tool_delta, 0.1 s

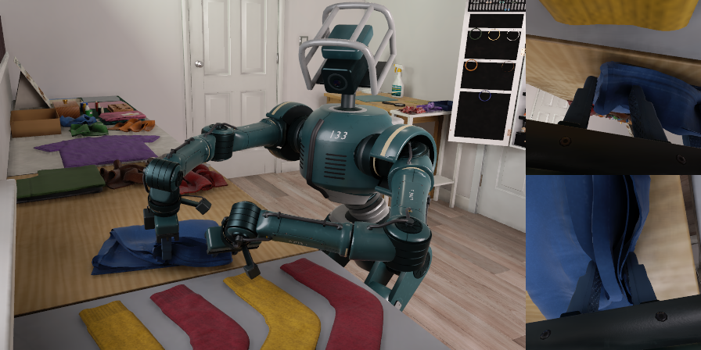R -218 495 996, -9 95 30, 27 31 -91, 28. L -83 500 998, -25 66 71, -95 -2 -31, 37. Base. Camera 1337, 0 30 95, 100 -1 0

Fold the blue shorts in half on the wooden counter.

R500501499500500500504 L500499498500500500505 B500500500
